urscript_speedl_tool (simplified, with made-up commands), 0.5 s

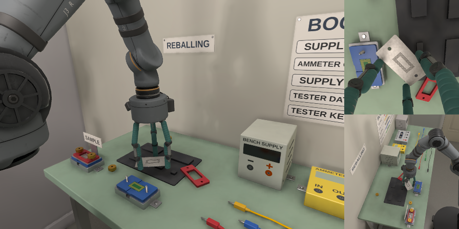R -66 320 542, 1 100 2, -1 -2 100, 74. Base. Camera 384, -1 31 95, 100 4 0

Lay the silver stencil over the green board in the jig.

speedl(in_tool([0.081, -0.143, -0.002, 0.00, 0.01, 1.18]), a=5)
rq_move(114)
set_base([0.000, 0.000, 0.000])
